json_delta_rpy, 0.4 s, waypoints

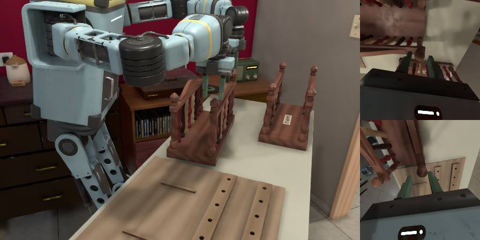R 452 -219 257, 0 0 -100, 95 -31 0, 40. L 557 128 259, 1 0 -100, 46 89 0, 40. Base. Camera 373 -1125 585, -3 91 -42, 100 4 2

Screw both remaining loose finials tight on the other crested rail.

{"right": {"position": {"x": -73.0, "y": -19.4, "z": 51.8}, "rotation": {"roll": 0.0, "pitch": -0.2, "yaw": 15.2}, "grip": 0.77}, "left": {"position": {"x": -73.6, "y": 18.5, "z": 51.4}, "rotation": {"roll": 0.0, "pitch": -0.2, "yaw": 14.7}, "grip": 0.77}, "base": {"forward": -0.1, "left": 0.0, "turn_left": 0.0}}
